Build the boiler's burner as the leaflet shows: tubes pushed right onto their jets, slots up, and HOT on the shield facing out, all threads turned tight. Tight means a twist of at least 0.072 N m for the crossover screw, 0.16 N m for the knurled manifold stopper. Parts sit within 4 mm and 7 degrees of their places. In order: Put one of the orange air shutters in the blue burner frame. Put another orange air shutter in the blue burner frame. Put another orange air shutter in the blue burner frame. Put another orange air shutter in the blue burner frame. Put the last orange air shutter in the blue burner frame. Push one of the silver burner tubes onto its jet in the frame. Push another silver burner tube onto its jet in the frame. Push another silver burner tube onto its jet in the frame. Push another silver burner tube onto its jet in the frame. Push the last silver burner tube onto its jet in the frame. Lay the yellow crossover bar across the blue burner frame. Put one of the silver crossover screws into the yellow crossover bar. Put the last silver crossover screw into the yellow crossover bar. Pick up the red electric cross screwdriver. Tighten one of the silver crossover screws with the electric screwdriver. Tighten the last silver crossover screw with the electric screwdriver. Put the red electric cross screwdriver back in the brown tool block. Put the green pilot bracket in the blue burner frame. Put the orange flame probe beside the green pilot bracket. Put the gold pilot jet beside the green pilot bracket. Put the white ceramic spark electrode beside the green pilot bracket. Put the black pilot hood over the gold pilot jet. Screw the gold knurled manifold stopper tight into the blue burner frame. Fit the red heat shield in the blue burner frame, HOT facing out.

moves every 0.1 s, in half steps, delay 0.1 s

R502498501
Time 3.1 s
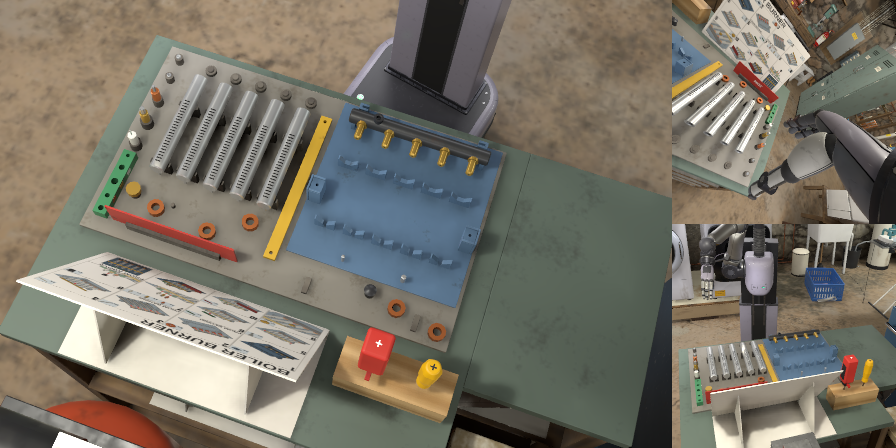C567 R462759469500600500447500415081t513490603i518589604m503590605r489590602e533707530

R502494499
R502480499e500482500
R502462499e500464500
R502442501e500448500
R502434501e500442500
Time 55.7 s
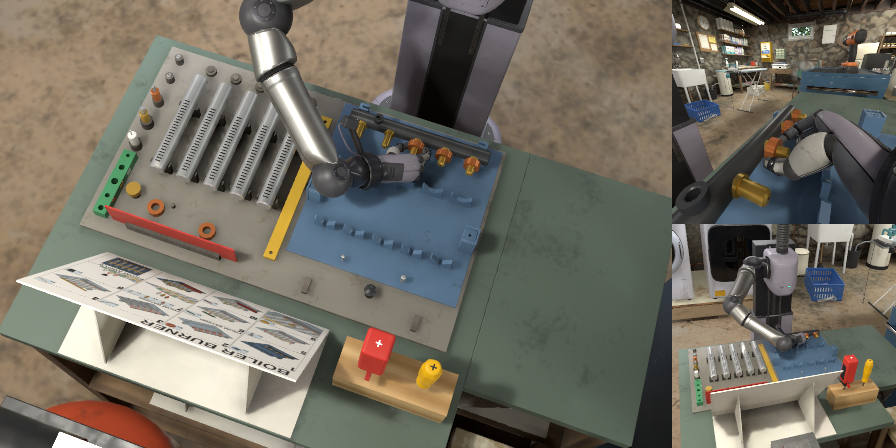C567 R548822420536561571593483467015t513521605i512557605m506538553r491536547e481775457

hold
hold
hold
hold
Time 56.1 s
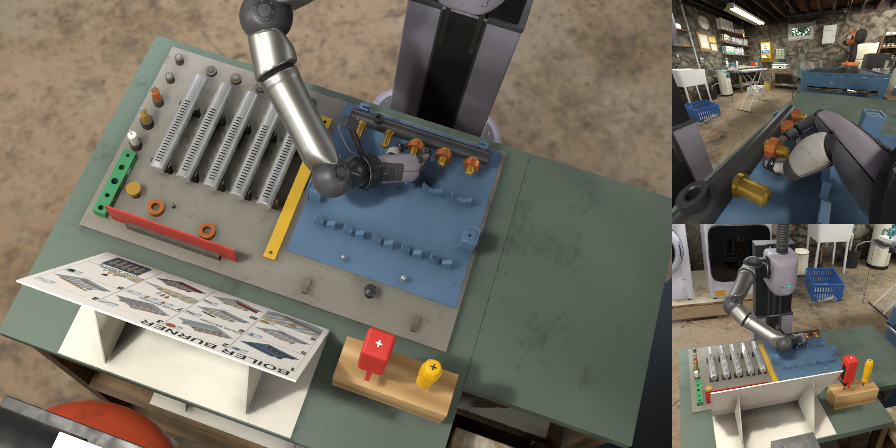C567 R548823420536561571593483467015t513521605i512557605m506538553r491536547e481775457

hold
hold
hold
hold
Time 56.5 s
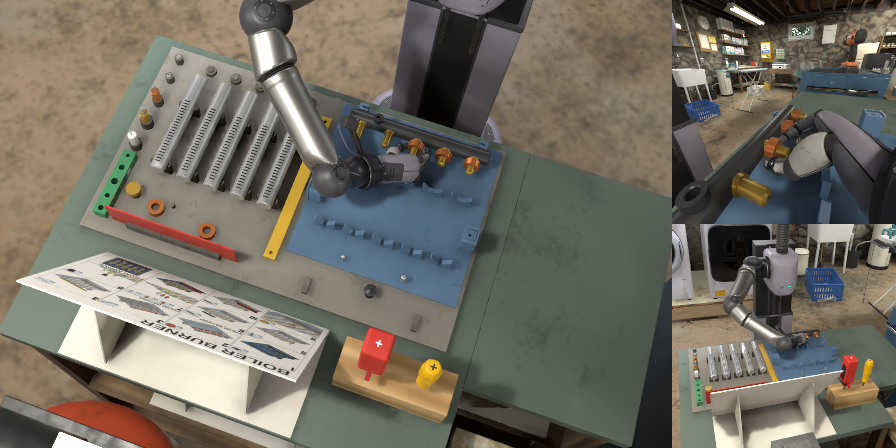C567 R548823420536561571593483467015t513521605i512557605m506538553r491536547e481775457

hold
hold
hold
hold
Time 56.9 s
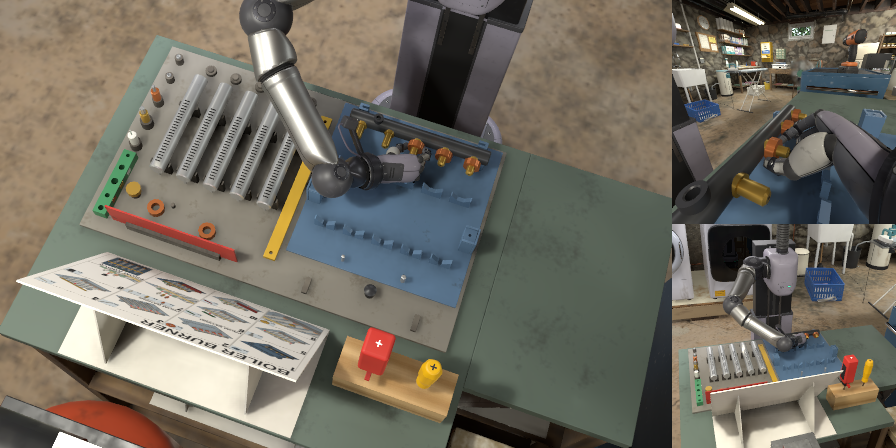C567 R548823420536561571593483467015t513521605i512557605m506538553r491536547e481775457

hold
hold
hold
hold
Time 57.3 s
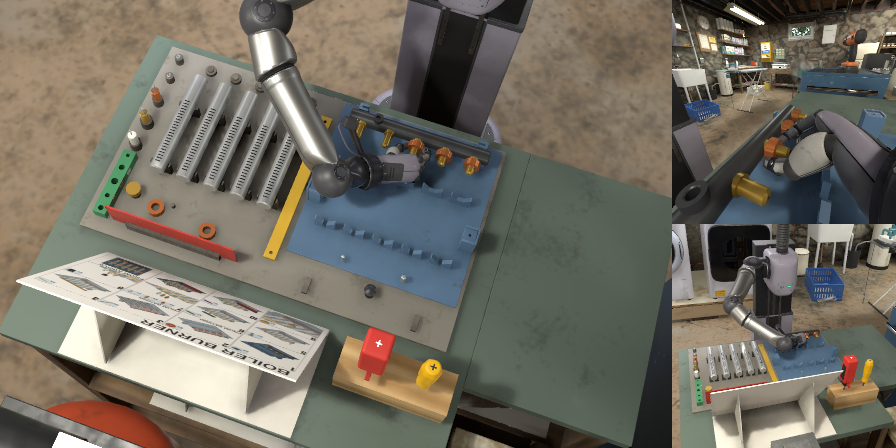C567 R548823420536561571593483467015t513521605i512557605m506538553r491536547e481775457

hold
hold
hold
Rt500516495
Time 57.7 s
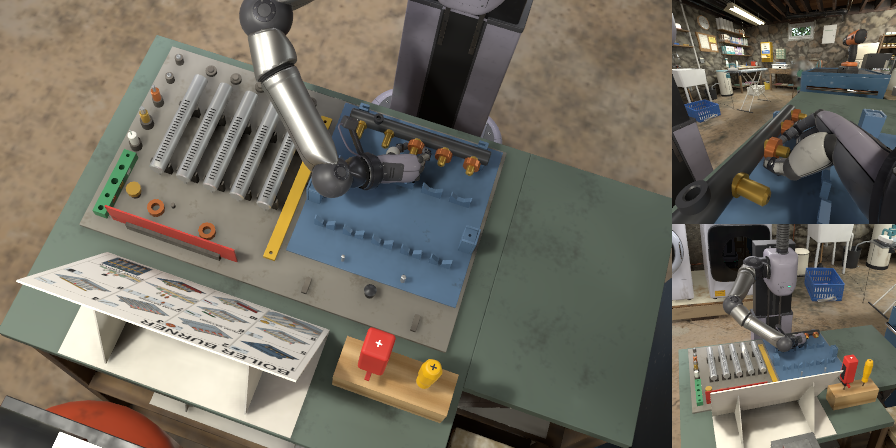C567 R548823420536561571593483467015t513521605i512557605m506538553r491536547e481775457

Rt500513496i502488497
Rt500505499i501495499
Rt500499500i500501500
Rt501498500i500502500
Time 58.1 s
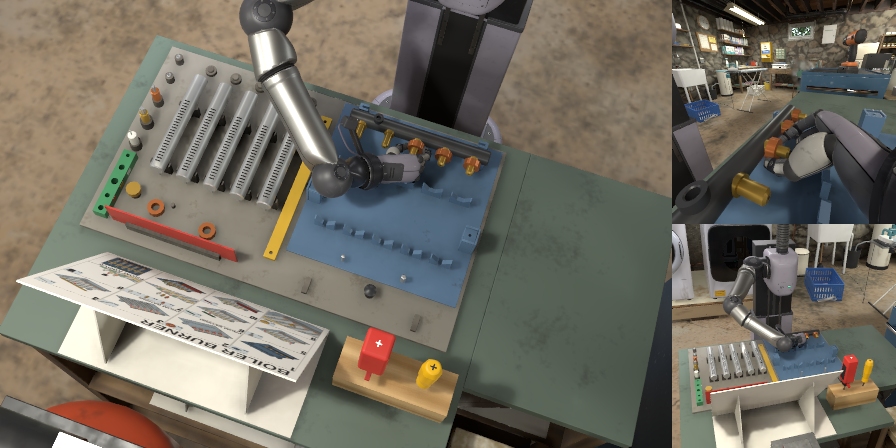C567 R548823420536561571593483467016t512520605i512558605m506538553r491536547e481775457

Rt501497500i500503500
Rt500496500i500503500
Rt500495500i500504500m500499504r500499503
Rt500497500m500500505r500498505
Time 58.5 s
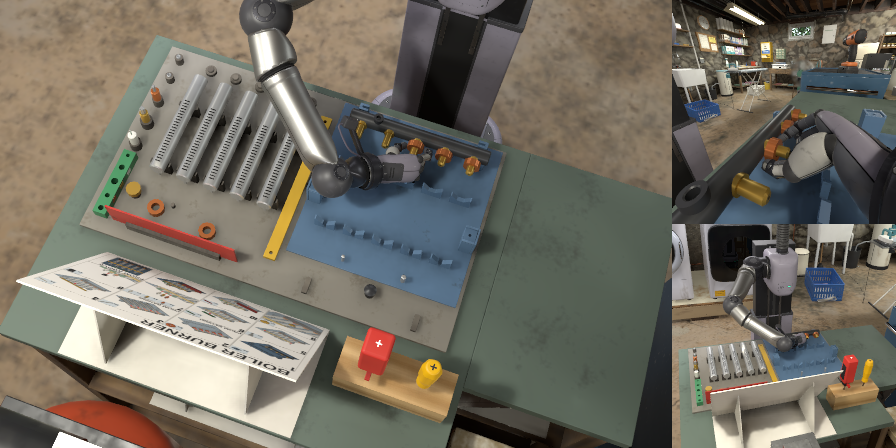C567 R548823420536561571593483467022t513515605i512562606m506537554r491536548e481775457

Rm500500505r500498506
Rm500500505
Rm500499504r500500503
hold
